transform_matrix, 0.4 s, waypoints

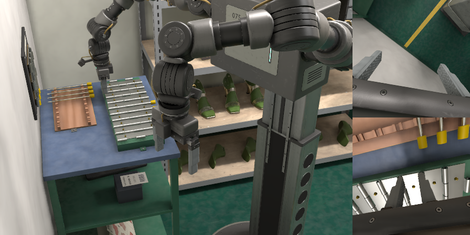R 217 -745 70, 0 1 -100, -44 -90 -1, 27. L 600 186 415, 0 0 -100, 0 100 0, 110. Base. Camera 1184 882 1105, -54 -64 -54, -75 66 -2
right matrix: 0.897 -0.442 -0.001 0.217 -0.442 -0.897 0.010 -0.745 -0.005 -0.009 -1.000 0.070; gripper: 0.027
left matrix: -1.000 0.000 0.000 0.600 0.000 1.000 0.001 0.186 0.000 0.001 -1.000 0.415; gripper: 0.110
base: 0.000 0.000 0.000

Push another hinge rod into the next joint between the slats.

right matrix: 0.897 -0.441 -0.002 0.250 -0.441 -0.897 -0.003 -0.801 0.000 0.004 -1.000 0.061
left matrix: -1.000 0.000 -0.001 0.600 0.000 1.000 0.001 0.185 0.001 0.001 -1.000 0.414
base: 0.000 0.000 0.001
